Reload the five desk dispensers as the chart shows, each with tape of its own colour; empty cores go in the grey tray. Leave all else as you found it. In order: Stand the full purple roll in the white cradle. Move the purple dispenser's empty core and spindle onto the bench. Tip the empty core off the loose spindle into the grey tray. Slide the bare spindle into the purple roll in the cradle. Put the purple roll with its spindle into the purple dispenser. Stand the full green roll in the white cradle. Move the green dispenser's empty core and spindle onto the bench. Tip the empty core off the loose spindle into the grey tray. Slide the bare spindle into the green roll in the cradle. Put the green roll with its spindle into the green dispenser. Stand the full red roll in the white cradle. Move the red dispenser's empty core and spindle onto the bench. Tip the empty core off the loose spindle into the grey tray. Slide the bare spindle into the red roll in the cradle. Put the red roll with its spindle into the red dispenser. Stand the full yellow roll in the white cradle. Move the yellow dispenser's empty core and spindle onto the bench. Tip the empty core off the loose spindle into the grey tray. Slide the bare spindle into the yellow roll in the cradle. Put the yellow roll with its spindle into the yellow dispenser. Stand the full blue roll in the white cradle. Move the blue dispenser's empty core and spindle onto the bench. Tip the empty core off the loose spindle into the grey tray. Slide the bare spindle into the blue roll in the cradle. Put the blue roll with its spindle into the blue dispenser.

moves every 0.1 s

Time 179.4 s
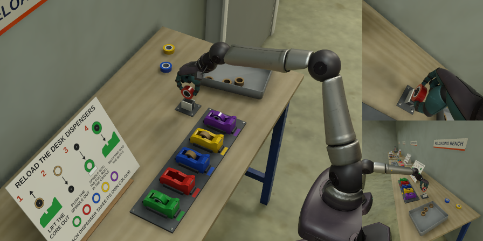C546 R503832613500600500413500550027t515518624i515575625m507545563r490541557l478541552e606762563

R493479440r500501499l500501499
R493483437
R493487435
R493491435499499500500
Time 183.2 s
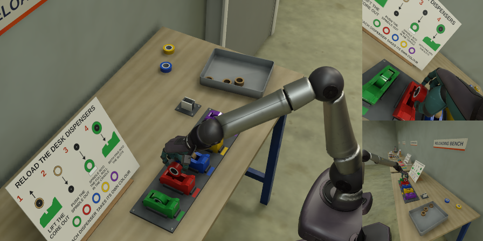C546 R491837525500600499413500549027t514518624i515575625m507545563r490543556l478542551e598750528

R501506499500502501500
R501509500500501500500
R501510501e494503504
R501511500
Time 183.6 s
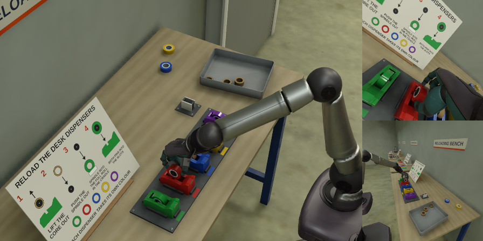C546 R491840525499600499414500551027t514518624i515575625m507545563r490543556l478542551e596750528

R502510500
R502507501
hold
hold
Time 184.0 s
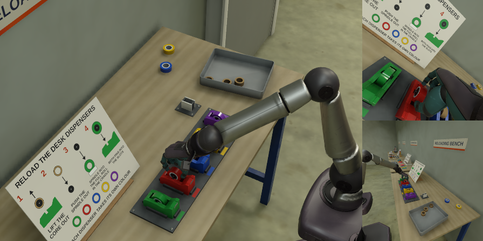C546 R491843525499600499414500550027t514518624i515575625m507545563r490543556l478542551e595751529

R501500500
hold
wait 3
R501500500
R501502500
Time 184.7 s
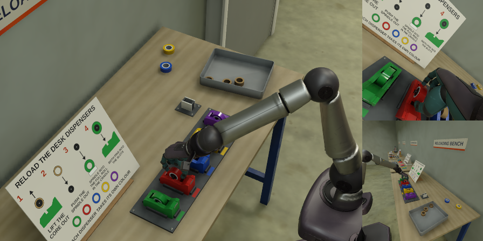C546 R491843525499600499414500550027t514518624i515575625m507545563r490543556l478542551e595751529

R501504500
R501505500
R501504500
hold
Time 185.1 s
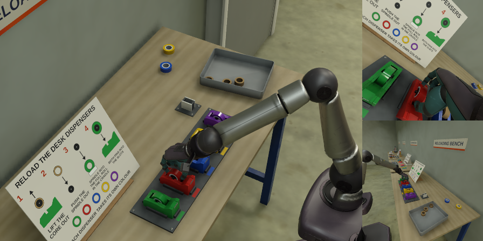C546 R491845525499600499414500550027t514518624i515575625m507545563r490543556l478542551e594751529

R502500500
hold
hold
Rt501510499i501490499
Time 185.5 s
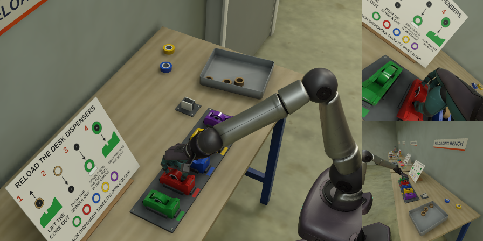C546 R491845524499600499414500550027t514518624i515575625m507545563r490543556l478542551e594751529

Rt501505500i501495500
Rt500499500i500501500
Rt500497500i500503500
hold
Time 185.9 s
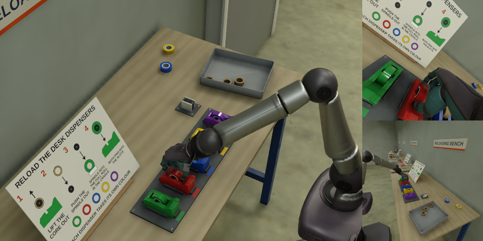C546 R491845525499600499414500550030t515516624i515577625m507545563r490543556l478542551e594751529

hold
Ri500501500m500499504r500498503l500499503
Ri500501500m500499506r500497504
Rr500498506l501498506
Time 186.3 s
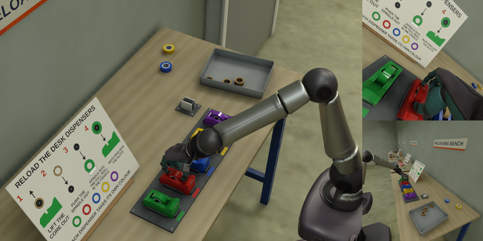C546 R491845525499600499414500550032t514515624i515578625m507544566r490541559l478541553e594751529

Ri500501500m500500506r500500504l500499503
Rm500500505r500500504l500500503
Rl500500502
R501498500r500500502l501499502
